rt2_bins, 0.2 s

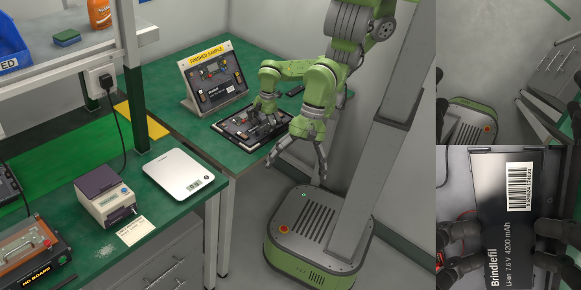R 323 112 777, 0 0 -100, -97 26 0, 48, tips 18 -32 133, 18 31 132, -18 31 132, -18 -32 133. L 58 508 1012, -3 38 -93, 93 34 11, 126, tips 18 74 147, 18 -74 147, -18 -74 147, -18 74 147. Base. Camera -131 1280 1746, 37 -66 -65, -86 -51 3

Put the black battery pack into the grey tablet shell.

0 128 128 128 128 128 128 189 128 125 129 128 133 130 128 133 130 128 123 130 128 128 128 128 128 128 0 128 128 128 128 128 128 128 128 128 128 128 128 128 128 128
